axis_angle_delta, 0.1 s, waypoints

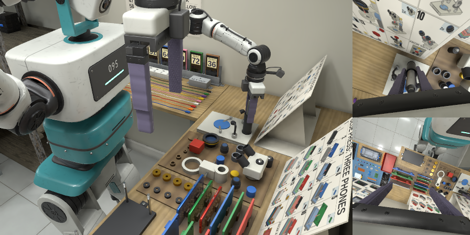R 383 -217 1256, 0 0 -100, 0 100 0, 128. L 510 355 893, 0 0 -100, 32 -95 0, 35. Base. Camera 551 -603 1503, -29 78 -55, 94 33 -2

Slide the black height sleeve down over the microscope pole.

right position: 0.0 0.1 -0.1
left position: 0.0 0.0 0.0; rotation: 0.03 0.00 1.00 0.5; gripper: 5.2
base: 0.0 0.0 0.0
